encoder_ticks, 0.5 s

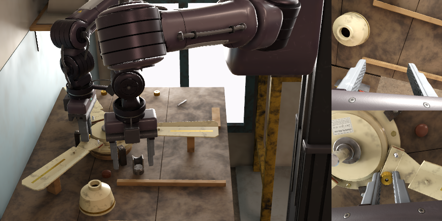R joints 77 15 -98 75 -76 -9 153, 498 -41 78, 0 0 -100, 7 100 0, 19. L joints 105 44 -125 128 -64 -6 -91, 346 170 142, 0 -1 -100, -98 -18 0, 67. Torso joints 803. Base. Camera 196 1172 861, 6 -86 -50, -100 -5 -3
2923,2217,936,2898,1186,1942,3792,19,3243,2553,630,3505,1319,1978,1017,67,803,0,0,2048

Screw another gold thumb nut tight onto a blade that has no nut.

2916,2219,947,2895,1179,1935,3848,29,3243,2553,630,3505,1319,1978,1017,67,803,0,0,2048
